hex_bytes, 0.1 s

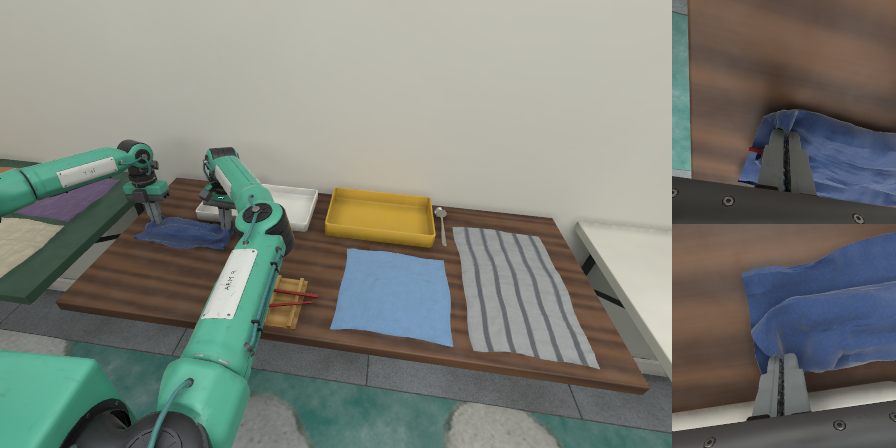R -311 673 830, -8 99 -13, -99 -7 10, 3. L -528 673 850, 6 99 -14, 99 -7 -9, 3. Base. Camera 698, 2 62 78, 100 -4 0

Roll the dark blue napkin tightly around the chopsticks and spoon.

82D8057C97FA7AA7FBF4E7DE8047D67EC84D7FAF8E800800800
